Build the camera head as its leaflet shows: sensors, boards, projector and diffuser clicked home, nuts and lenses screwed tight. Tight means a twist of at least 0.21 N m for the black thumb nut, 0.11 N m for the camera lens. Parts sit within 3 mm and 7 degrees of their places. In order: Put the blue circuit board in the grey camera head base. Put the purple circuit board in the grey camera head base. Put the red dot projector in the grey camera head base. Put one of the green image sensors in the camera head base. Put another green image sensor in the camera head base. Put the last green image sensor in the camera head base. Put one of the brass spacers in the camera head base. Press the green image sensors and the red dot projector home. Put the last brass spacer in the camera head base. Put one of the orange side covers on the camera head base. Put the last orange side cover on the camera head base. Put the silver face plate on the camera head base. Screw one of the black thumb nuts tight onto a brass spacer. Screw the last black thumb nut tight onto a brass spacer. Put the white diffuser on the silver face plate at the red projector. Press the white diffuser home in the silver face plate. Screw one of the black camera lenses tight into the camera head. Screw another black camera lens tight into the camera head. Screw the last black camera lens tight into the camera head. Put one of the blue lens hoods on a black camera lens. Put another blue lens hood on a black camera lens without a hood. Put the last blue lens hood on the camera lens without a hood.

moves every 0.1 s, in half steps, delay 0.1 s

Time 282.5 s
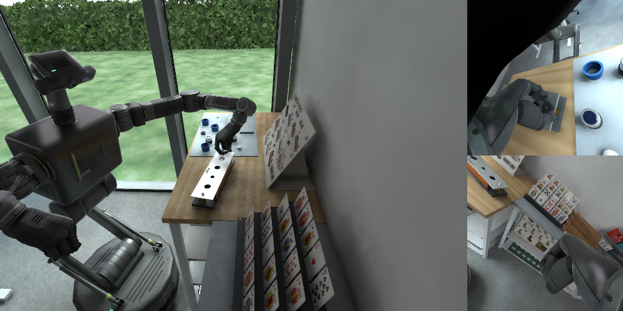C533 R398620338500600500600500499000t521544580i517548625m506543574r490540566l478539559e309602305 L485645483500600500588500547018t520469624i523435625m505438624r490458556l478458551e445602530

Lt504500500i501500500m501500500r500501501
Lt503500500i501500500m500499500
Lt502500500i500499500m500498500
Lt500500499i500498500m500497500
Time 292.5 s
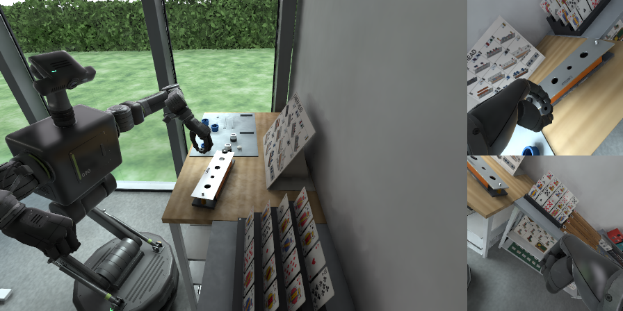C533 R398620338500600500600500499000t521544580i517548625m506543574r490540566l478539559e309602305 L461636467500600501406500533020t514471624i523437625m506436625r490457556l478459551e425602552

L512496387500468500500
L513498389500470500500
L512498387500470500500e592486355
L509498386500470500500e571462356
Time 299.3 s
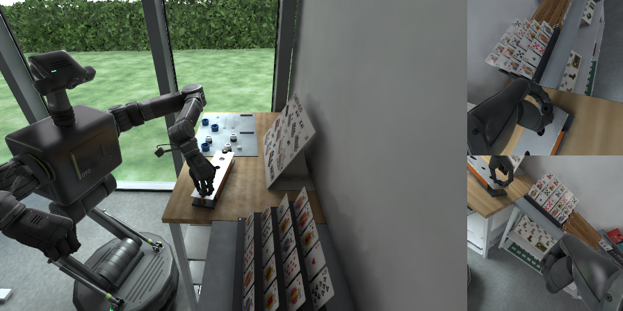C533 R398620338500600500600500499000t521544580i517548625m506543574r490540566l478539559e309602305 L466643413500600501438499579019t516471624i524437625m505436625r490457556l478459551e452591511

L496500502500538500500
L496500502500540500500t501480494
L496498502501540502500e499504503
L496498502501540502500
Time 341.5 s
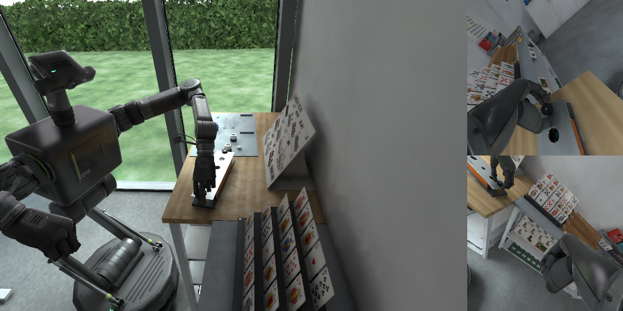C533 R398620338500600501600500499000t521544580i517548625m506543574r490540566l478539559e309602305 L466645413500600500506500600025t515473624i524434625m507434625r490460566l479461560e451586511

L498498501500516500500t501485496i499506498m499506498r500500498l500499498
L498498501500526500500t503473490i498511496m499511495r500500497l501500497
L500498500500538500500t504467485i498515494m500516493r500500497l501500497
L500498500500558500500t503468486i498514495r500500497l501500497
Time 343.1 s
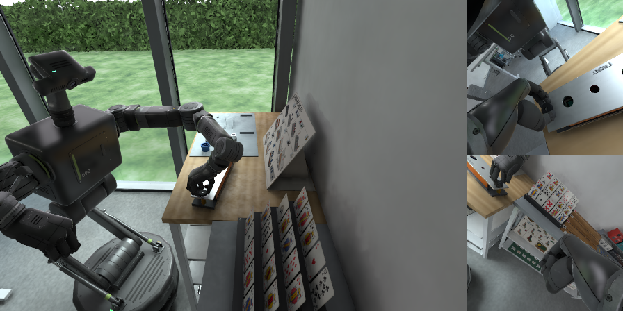C533 R398620338500600501600500499000t521544580i517548625m506543574r490540566l478539559e309602305 L466645413500600500599500484017t523469624i523437624m505438624r490458556l478458551e455597472

L496496502500504500500t488472488
hold
Lt495480493i498509497m500508497
Lt496493498i499503499m500503499
Lt500501500i500499500m500499500
Lt499501500m500498500
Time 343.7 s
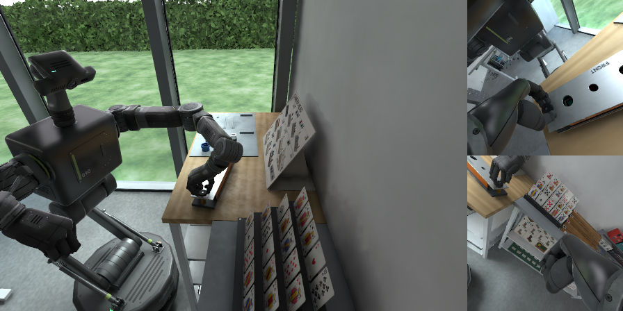C533 R398620338500600501600500499000t521544580i517548625m506543574r490540566l478539559e309602305 L466645413500600500598500482019t524471624i524436625m505437624r490457556l478458551e455597472

Lt499501500i500498500m500498500
Lt498501500i500497500m500497500
Lt497506500i500494500m500494500r500501501l500501501
Lt493506500m501495501r500500503
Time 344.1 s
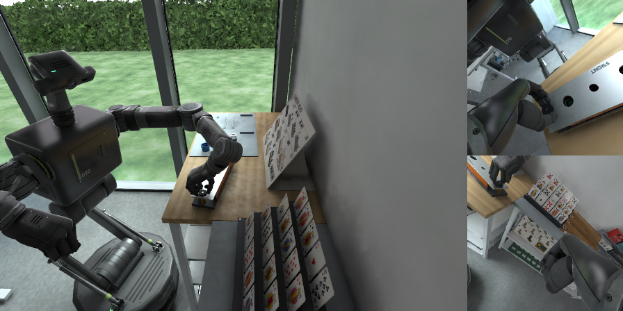C533 R398620338500600501600500499000t521544580i517548625m506543574r490540566l478539559e309602305 L466644413500600500598500482026t524474624i524433625m505433624r490457556l478459551e455596472

Lt491506500i500497501m501496501r500501504l501502505
Lt494502500i500498501r500503504l501501504
Lt497500500r500502505
Lr500501505l500500502
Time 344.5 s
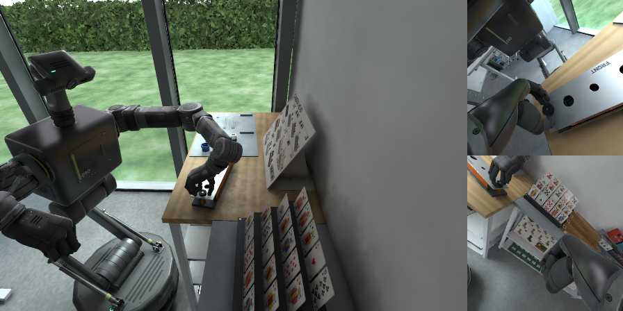C533 R398620338500600501600500499000t521544580i517548625m506543574r490540566l478539559e309602305 L466644413500600500598500482035t515479624i524429625m506429625r490460562l479460555e455596472

Lm500499500
Lr500500502l500500502
L499492503r500500501
L500470504500498500500r500500501l500500502
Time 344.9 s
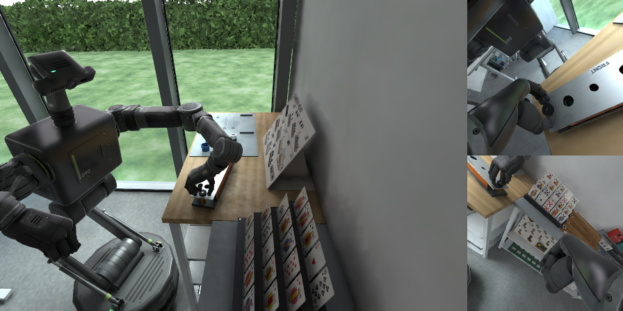C533 R398620338500600501600500499000t521544580i517548625m506543574r490540566l478539559e309602305 L466644413500600500598500482035t515478624i524429625m506429625r490460565l478460558e455596472

L502446510500494500500e498470505
L504450524500480500500e503472530
L507468539500466500500e506482557
L511486548500460500500
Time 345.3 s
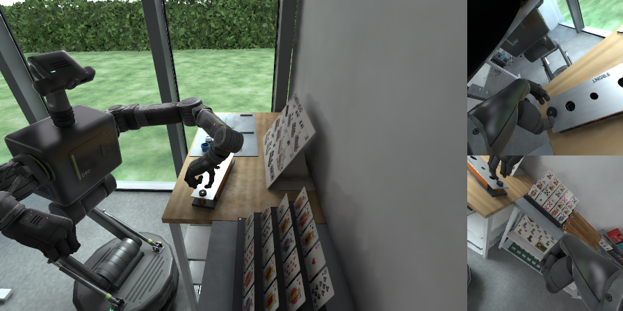C533 R398620338500600501600500499000t521544580i517548625m506543574r490540566l478539559e309602305 L467636416500600500600500494035t515478624i524429625m506429625r490460566l478460559e456592478

L512490551500458500500
L512492550500458500500
L511492548500458500500
L511494548498460501500
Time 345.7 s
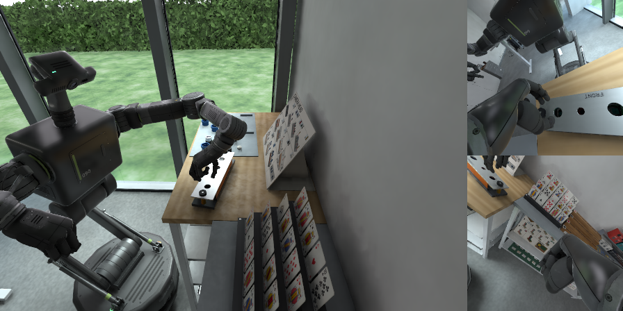C533 R398620338500600501600500499000t521544580i517548625m506543574r490540566l478539559e309602305 L470635426500600501597500523035t515478624i524429625m506429625r490460566l478460559e456592493

L509496549498460501500e489496573
L510498550500458500500
L512496550500458500500
L511498548500458500500
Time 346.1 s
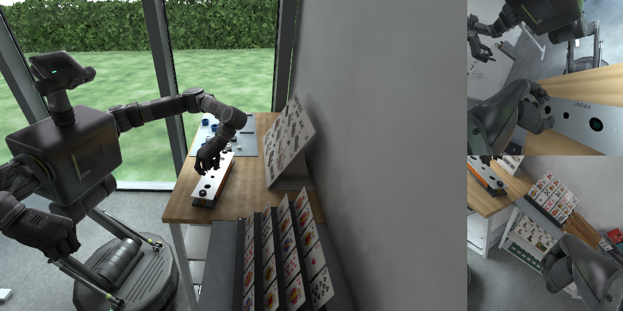C533 R398620338500600501600500499000t521544580i517548625m506543574r490540566l478539559e309602305 L472634435500600500587500550035t515478624i524429625m506429625r490460566l478460559e454592508

L511498548500458500500
L511498548500460500500
L512498550500460500500e472498563
L511498548500460500500e467494563
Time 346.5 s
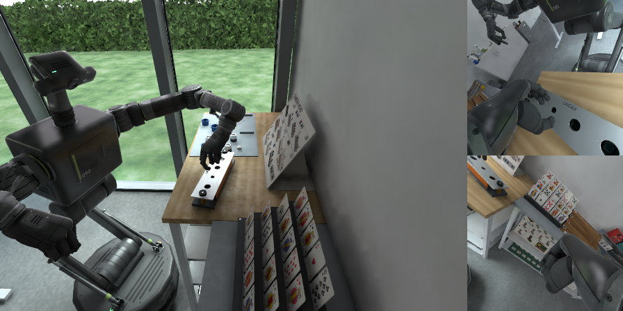C533 R398620338500600501600500499000t521544580i517548625m506543574r490540566l478539559e309602305 L475634445500600500569500572035t515478624i524429625m506429625r490460566l478460559e449592521

L509498549500458500500
L511498548500458500500
L512498550500458500500
L511498548499458498500
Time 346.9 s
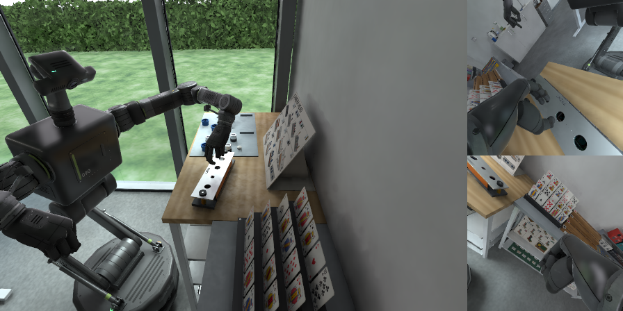C533 R398620338500600501600500499000t521544580i517548625m506543574r490540566l478539559e309602305 L477634454499600500545500589035t515478624i524429625m506429625r490460566l478460559e442592532

L511498548499458498500
L510498546500460500500
L511498548500460500500
L511498548500458500500
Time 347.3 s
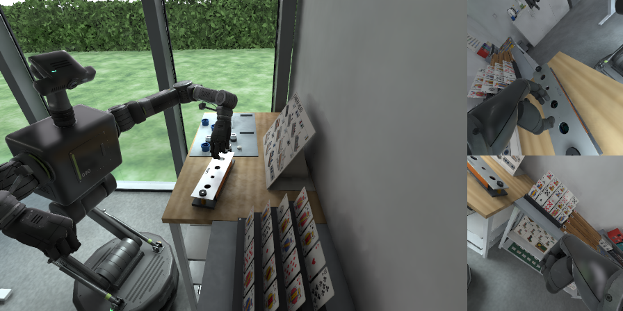C533 R398620338500600500600500499000t521544580i517548625m506543574r490540566l478539559e309602305 L480634463500600500518500598035t515478624i524429625m506429625r490460566l478460559e435594542

L511500548500458500500
L511500548500460500500
L511500548500460500500
L510502546500458500500
